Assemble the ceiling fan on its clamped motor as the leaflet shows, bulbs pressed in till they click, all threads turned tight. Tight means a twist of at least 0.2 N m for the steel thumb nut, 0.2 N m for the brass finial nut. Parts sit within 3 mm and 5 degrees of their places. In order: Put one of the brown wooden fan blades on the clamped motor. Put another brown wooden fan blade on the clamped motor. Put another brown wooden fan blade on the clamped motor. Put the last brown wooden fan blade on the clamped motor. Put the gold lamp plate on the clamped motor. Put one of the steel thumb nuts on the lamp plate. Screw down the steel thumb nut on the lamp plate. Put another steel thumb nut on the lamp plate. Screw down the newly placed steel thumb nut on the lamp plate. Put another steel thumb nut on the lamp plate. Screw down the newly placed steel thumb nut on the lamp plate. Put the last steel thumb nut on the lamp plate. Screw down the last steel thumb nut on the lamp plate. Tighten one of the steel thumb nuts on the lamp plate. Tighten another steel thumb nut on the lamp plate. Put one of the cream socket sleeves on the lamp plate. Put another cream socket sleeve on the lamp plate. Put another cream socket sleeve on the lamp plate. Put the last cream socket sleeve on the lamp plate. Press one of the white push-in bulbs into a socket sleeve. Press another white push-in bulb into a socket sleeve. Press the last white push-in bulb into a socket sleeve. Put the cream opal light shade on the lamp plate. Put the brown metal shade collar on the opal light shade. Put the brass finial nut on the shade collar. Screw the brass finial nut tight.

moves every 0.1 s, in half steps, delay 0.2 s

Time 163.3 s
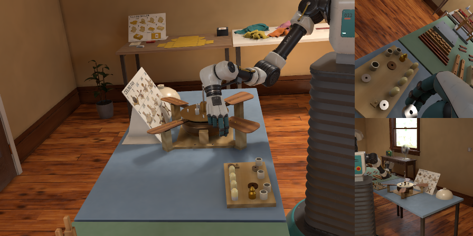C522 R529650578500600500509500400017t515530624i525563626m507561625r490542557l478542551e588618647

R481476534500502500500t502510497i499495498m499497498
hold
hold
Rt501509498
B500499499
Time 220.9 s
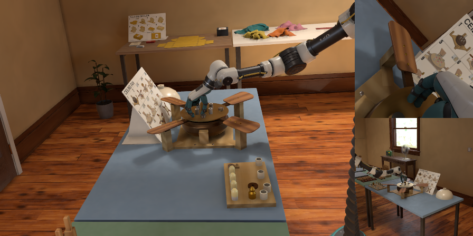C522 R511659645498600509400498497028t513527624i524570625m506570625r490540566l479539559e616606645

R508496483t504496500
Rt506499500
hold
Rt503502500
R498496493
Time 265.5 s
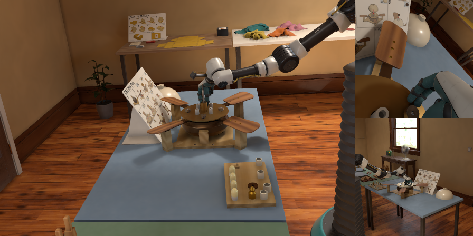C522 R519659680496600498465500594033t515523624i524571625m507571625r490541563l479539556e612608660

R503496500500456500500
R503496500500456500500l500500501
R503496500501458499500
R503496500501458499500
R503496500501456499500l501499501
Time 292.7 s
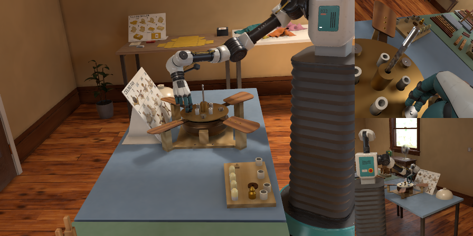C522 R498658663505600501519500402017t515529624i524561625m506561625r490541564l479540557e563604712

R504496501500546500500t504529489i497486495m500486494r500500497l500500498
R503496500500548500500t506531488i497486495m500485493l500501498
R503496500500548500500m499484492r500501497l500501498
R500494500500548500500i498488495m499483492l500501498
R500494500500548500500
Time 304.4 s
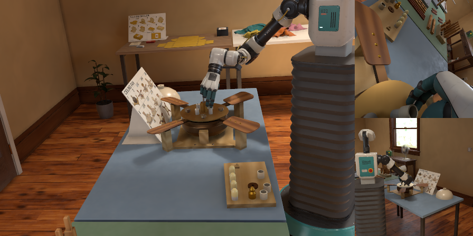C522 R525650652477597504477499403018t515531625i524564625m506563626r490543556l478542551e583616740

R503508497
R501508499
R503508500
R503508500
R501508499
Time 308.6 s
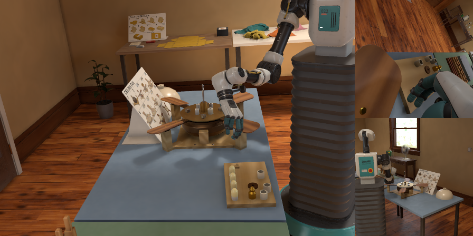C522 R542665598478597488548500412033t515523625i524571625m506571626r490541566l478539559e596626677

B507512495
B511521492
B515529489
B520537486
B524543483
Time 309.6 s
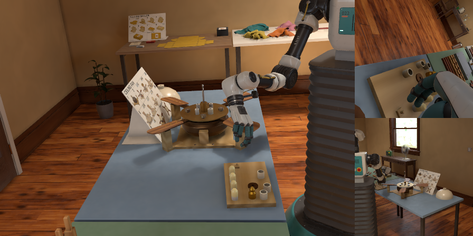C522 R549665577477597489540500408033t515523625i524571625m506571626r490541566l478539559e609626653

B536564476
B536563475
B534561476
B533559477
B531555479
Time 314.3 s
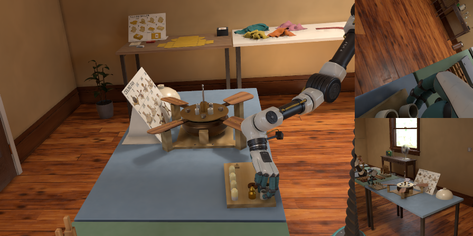C522 R558681516477597489540500408021t515530624i523567625m506566625r490541565l479539559e625616577

R503480500t501512497r500500497
R503452500l501500497
R499420510501504501500r500500497l501501498
R496398527504514498500i499495499l501501498
R491398553507526496500t501511497i499494498m500495498r500500497l500500498
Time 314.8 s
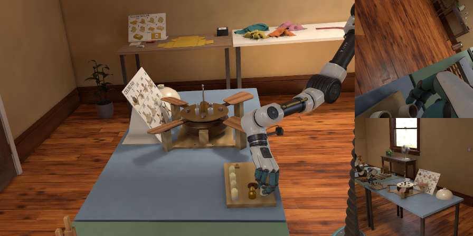C522 R558675516477597489540499408018t515531624i524564625m506563625r490540563l479539556e626617578

R484410581508540494500r500500497l500500498
R476432604510550493500l500500498
R470450615511556491500t502511497r500501498l500501498
R466464617510556493500
R463472617508554494500
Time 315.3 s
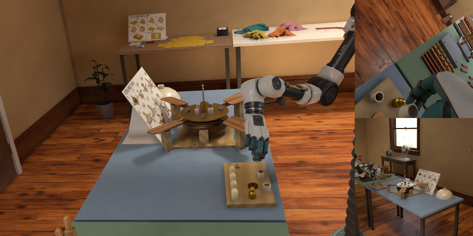C522 R554654535479598503509505401018t515531624i524564625m506563625r490540559l479540553e627623590

R461476620507552496500r499501499l500501499
R458476620506552497500
R456478619506552500500
R454480619504550501500r500501499
R454482619504550501500
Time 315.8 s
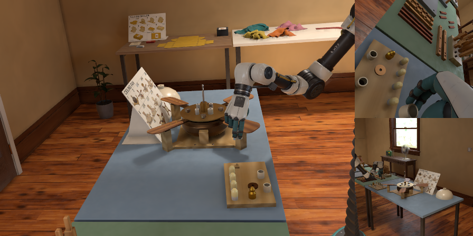C522 R544647567489598516462511408018t515531624i524564625m506563625r490541557l478541551e623623613

R452482620503550503500
R454482619502552504500
R454484619502554504500
R452484617502554507500
R451484619503556508500
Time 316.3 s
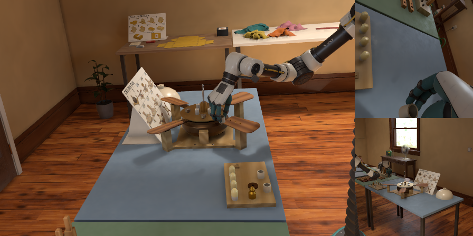C522 R531644598496597522425512435018t515531624i524564625m506563625r490542556l478542551e620615636

R452484620503558508500
R454486619502560510500
R452488620502560510500
R454490619504560510500
R456498610504556510500
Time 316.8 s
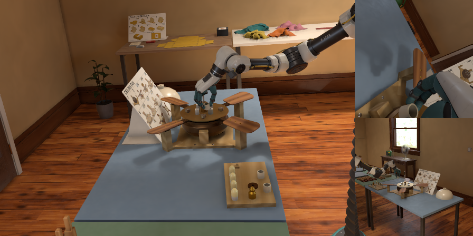C522 R519641630502597523402506481018t515531624i524564625m506563625r490542556l478542551e618606647

R463512594504548510500
R475530564506534506500
R491544527503516503500
R501542501
hold
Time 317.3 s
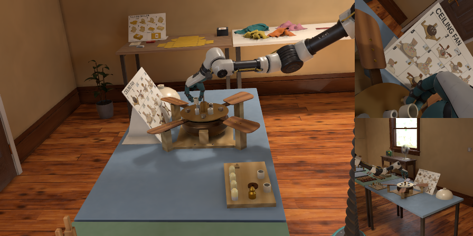C522 R509645654506597524403500523018t515531624i524564625m506563625r490542556l478542551e611603640

R506502497
hold
hold
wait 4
R506496497
R507496496501502499500
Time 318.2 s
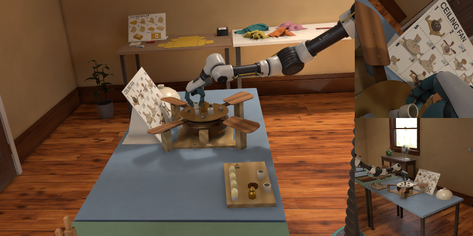C522 R509649654505597525403500523018t515531624i524564625m506563625r490542556l478542551e611604638

R507498498
R504502498
R504506498
R504506498
R504506498
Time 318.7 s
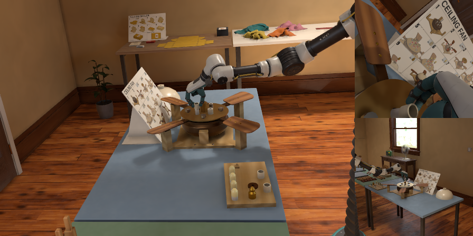C522 R509650653506597525403500523018t515531624i524564625m506563625r490542556l478542551e611605637

R503508500
R503508500
R504506498
R504506498
R506508500
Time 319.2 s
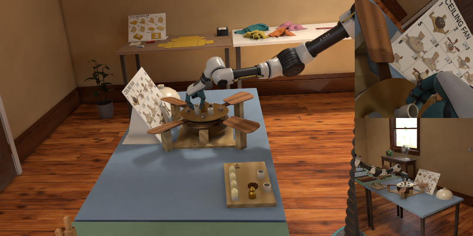C522 R509653653506597525403500523018t515531624i524564625m506563625r490542556l478542551e611605636

R504508498
R504506498
R503506497
R504508498
hold
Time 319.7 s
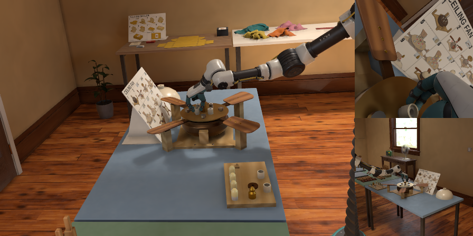C522 R509656654506597525403500523018t515531624i524564625m506563625r490542556l478542551e611606635

R504500498
hold
hold
hold
Rt502506499i499497500m500497499
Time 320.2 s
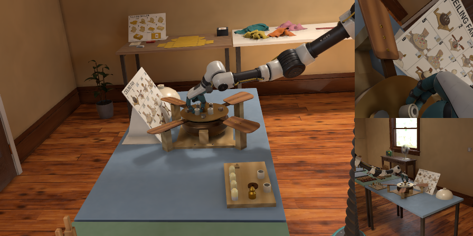C522 R509657653506597525403500523018t515531624i524564625m506563625r490542556l478542551e611606634

Rt501500500i500499500m500499500
Rt500498500i500502500m500502500
Rt500496500i500504500m500504500
Rt500494500i500506500m500507500r500499502l500499501
Rm500506500r500497503l500499504
Rr500499506l500499503
Rm500501500r500499504l501499506
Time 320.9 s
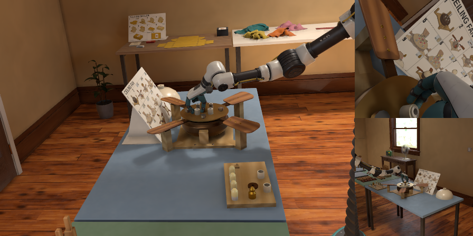C522 R510657653506597525403500523029t515525624i524569625m506569625r490541557l478541552e611606634

R504480496t500499500i499500500r500500503l501499504
R508458488500498500500r500500502l501499504
R519452466499496501500r500500502l500500502
R536470430496492502500r500500502
R548490400494488500500r500500502l500500501
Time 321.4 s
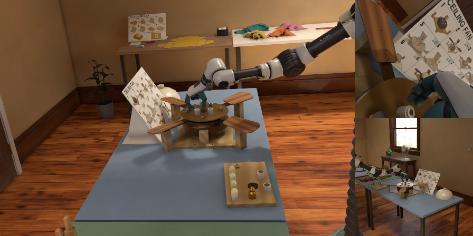C522 R510653652506597525403500523033t515523624i524571625m506571625r490540563l479539558e612606636

R552502387492486500500r500500502
R554506383492486500500
R556510383492486500500
R555512384492484500500
R555512387493482499500
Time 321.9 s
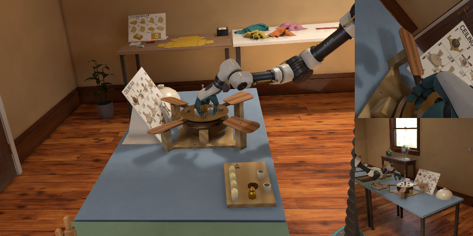C522 R522652625502598520401499512033t515523624i523571625m506571625r490540566l479539560e620614639

R555514387493480499500
R558514387492478500500
R559516388490474499500
R561518390491470497500
R562520391491466497500
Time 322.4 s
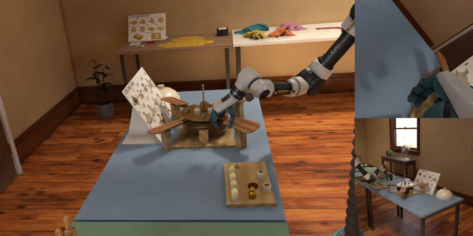C522 R536656595499599514400499494033t515523624i523571625m506571625r490540566l479539560e630626627

R561522392491462497500
R564522392491460497500
R562522394490458496500
R561522401490458496500
R553520412493462496500
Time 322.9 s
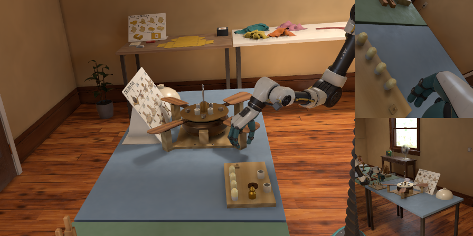C522 R551662567498600506407500462033t515523624i523571625m506571625r490540566l479539560e641634612

R542522430494470497500
R527524454496480499500
R518522475497488497500
R508510491
hold
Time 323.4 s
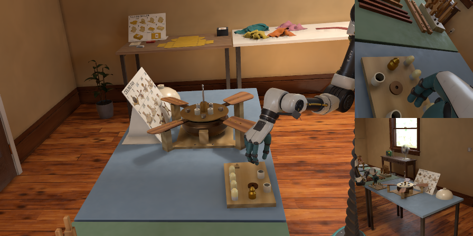C522 R562669548500600501421500439033t515523624i523571625m506571625r490540566l479539560e648636601

hold
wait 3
R501498501
hold
hold
hold
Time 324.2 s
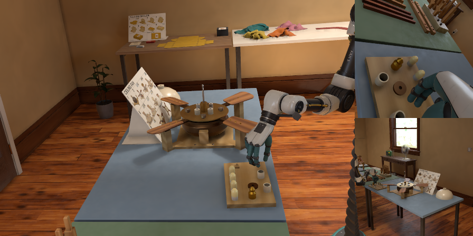C522 R562670548501600500422500438033t515523624i523571625m506571625r490540566l479539560e649636601

R503522500t500499500i500501500m500501500
R503548500500498503500
R503556500
R501540499
R503522500
hold
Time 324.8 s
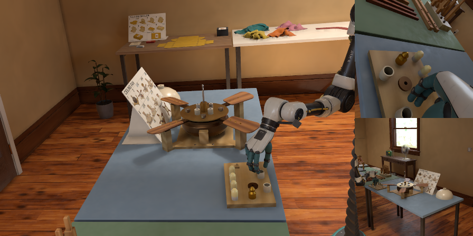C522 R562678548500600500422500437034t515522624i523572625m506572625r490540566l479539560e650637601

hold
R501496499
Rt500505500i500494500m500494500
Rt500511500i500488500m500488500
Rt500511500m500488500
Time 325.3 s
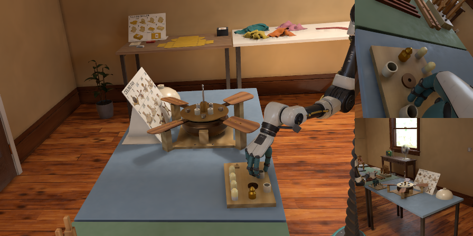C522 R562681548499600500422500437034t515522624i523572625m506572625r490540566l479539560e650637601

Rt500504499i500498499m500498499r500500499l500500499
Rt501508498i499498499m500498498r500500498l500500497
Rt501511496i499497498m500497497r500500497l501500497
R503492500t501510497r500500497
R503472500i499494498m500495498r500500497l501501498
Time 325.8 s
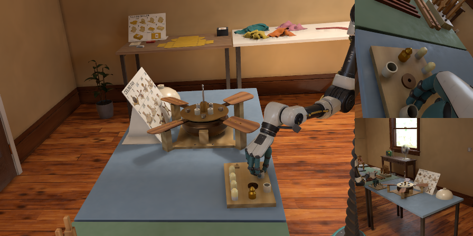C522 R562681548499600500422500437019t515530624i523564625m506564625r490540565l478539558e650637601

R500452506500502500500r500500497l501500498
R485454533500504500500r500500497l500500498
R472470564500506500500r500500497l500500498
R467480584500508500500
R467480584500510500500r500501497l500501498
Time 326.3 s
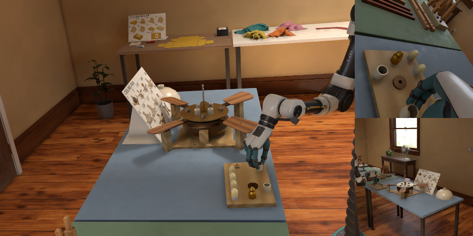C522 R560674552499600500421500439018t515531624i523564625m506563625r490540560l479540555e649637604

R469478573500508500500
R476480560500506500500
R488486533r500501499l500501499
hold
R500496500
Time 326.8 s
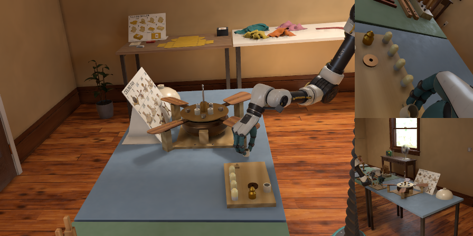C522 R552670571500600500417500444018t515531624i523564625m506563625r490541557l479541552e641633623

Rr499501499l500501499
hold
B498497500
B496493500
B496493501
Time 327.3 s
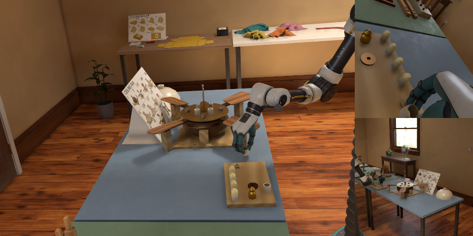C522 R552670572500600500417500444018t515531624i523564625m506563625r490542556l478542551e641633624

hold
hold
hold
hold
R501498499
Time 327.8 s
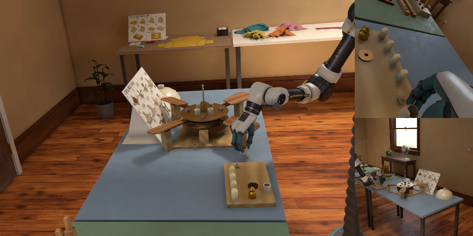C522 R551670575500600500417499444018t515531624i523564625m506563625r490542556l478542551e640633627

hold
hold
hold
hold
hold
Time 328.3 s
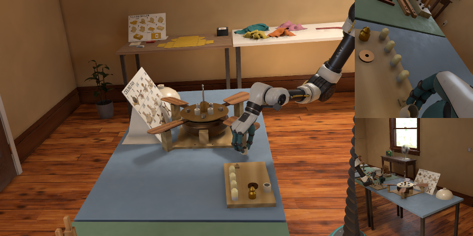C522 R551670574500600500417500444018t515531624i523564625m506563625r490542556l478542551e640633627

R492480520500502500500
R479464546500504500500
R464450570
R455444582500504500500
R449438592501504501500
R446440595501504501500t500509498i500495499m500496499r500501500
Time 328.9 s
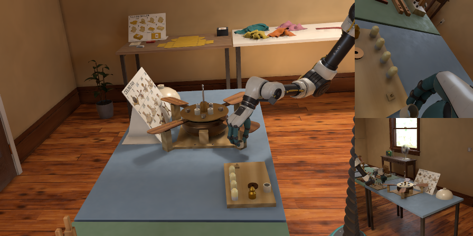C522 R547664582500600500416500446018t515531624i523564625m506563625r490542556l478542551e636628636

R443442595501506501500
R440442595
R440444595500506500500
R437442595500508500500
R440442595501510499500
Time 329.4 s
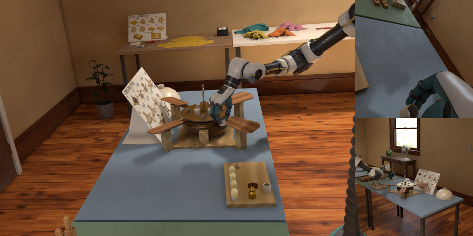C522 R532650607499600501414500449018t515531624i524564625m507564625r490543556l478542551e624608657

R443442595503512497500
R444442596503514497500
R446440598501514499500
R453440602500516497500
R463440606500518497500
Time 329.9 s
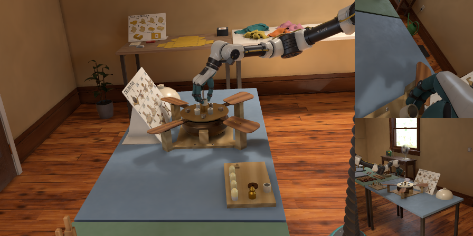C522 R517635632501600502410502457018t514531624i524564625m507564625r490543556l478542551e616593661

R483452611499520499500
R500472610499518501500
R514522593500514503500
R521572565499510504500
R518596533
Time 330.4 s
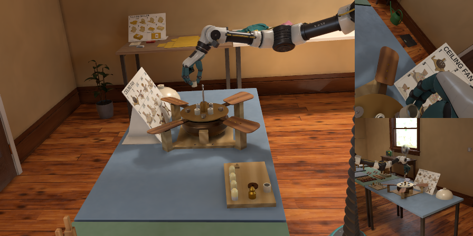C522 R508624660503600499404503472018t514531624i524564625m507564625r490543556l478542551e609583658

R510590512
R506576497
R506556494t502510498
R506528494
hold
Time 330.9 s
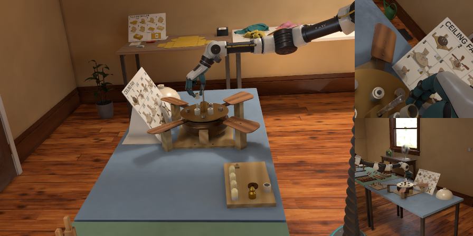C522 R511645670501600498403501476018t514531624i524564625m507564625r490543556l478542551e611588657

R507494498
hold
hold
R508496497
R508496497504502498500
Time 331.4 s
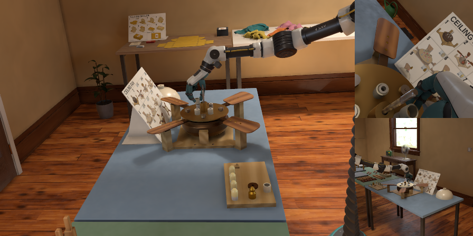C522 R511649670501600499403501476018t515531624i524564625m507564625r490543556l478542551e610590655

R508500497
R508502497501500499500
R508506497
R507506496
R507508496
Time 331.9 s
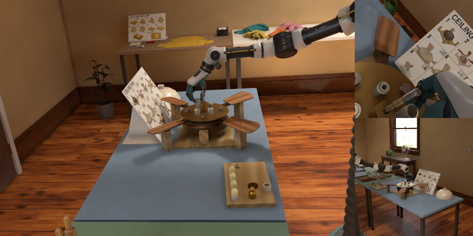C522 R511650670502600500403502477018t515531624i524564625m507564625r490543556l478542551e610590654

R506504497
R506504497
R507504498
R508506497
R507506496
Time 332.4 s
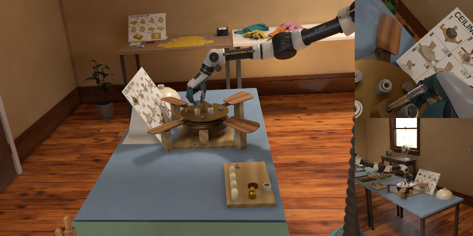C522 R511653670503600500403503476018t515531624i524564625m507564625r490543556l478542551e608591652

R507506496
R508504497
R507504498
R508504497
hold
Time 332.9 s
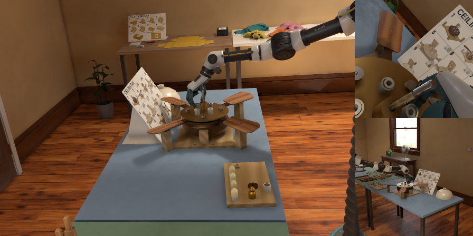C522 R511656670503600500403503476018t515531624i524564625m507564625r490543556l478542551e606590649

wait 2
Rt500505498i499497499m500498499
Rt500499500i500499500m500499500
Rt500498500i500502500m500502500
Rt500496500i500505500m500505500
Rt500493500i500508500m500508500r500499502l500499501
Ri500506500m500506500r500497503l501498505
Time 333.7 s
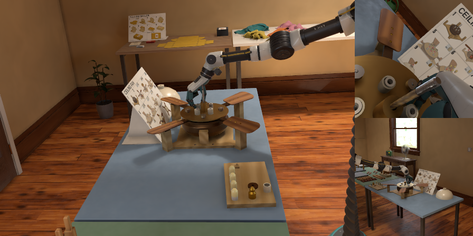C522 R511657670503600500403502476020t516529624i524564625m507564625r490543556l478542551e605589646

Rt500496500i500502500r500498506l500499503
Rr500499504l501498505
R507482498l500500503
R508460497r500500502
R508440497r500500502l500500502
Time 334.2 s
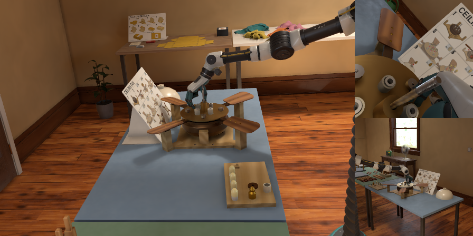C522 R511657670503600500403503476034t515523624i524571625m507571625r490540561l478540555e605589646

R511418494500498500500r500500502
R507390493499496501500r500500502
R505374483500490500500r500500502l501500501
R502370469504484498500r500500502
R503394439506472497500l501499501
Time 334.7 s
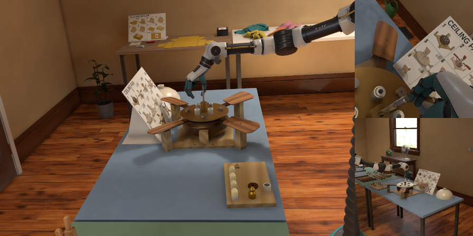C522 R511641669502600501403502475034t515522624i524571625m507571625r490540564l478540558e612587659

R506426406507460498500
R514470384504458498500
R522504378501466499500
R534524377497476497500
R541530379494482497500
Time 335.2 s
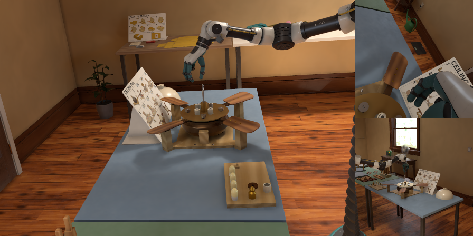C522 R511619652502600506413505451034t515522624i524571625m507571625r490540566l479539560e609583658

R545530380493486499500
R546530381493490499500
R548532383493490499500
R548534383493490499500
R549534384493490499500
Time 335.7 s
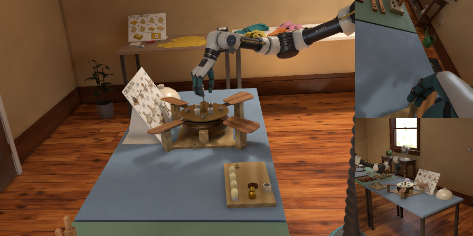C522 R520627620503600503422504437034t515522624i524571625m507571625r490540566l479539560e613593656

R552534384496488499500
R554532385497486500500
R554532385497484500500
R554532385497484500500
R555534384499482501500
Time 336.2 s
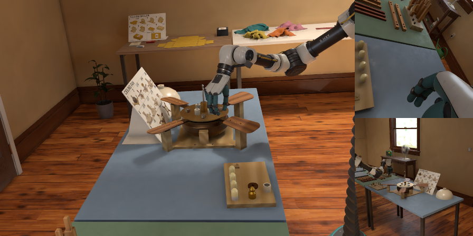C522 R533637590504600499429502429034t515522624i524571625m507571625r490540566l479539560e616610642

R555534387500480503500
R555536387500480503500
R555538390501480501500
R555540390501480501500
R554544391500478503500
